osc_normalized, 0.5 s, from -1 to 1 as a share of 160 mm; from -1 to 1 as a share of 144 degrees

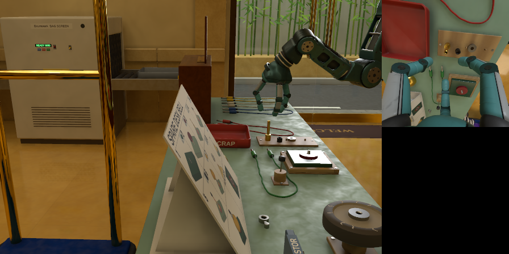R 501 59 1008, 9 2 -100, -88 48 -7, 60, tips 0 -38 153, 33 19 152, -33 19 152. Base. Camera 791 1282 1323, -1 -96 -29, -100 1 0

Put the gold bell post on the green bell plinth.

[0.036, -0.094, -0.041, -0.006, 0.027, 0.011, 0.19, 0.000, 0.000, 0.000, 0.000, 0.000, 0.000, 0.000, 0.000, 0.000, 0.000, 0.000, 0.000]
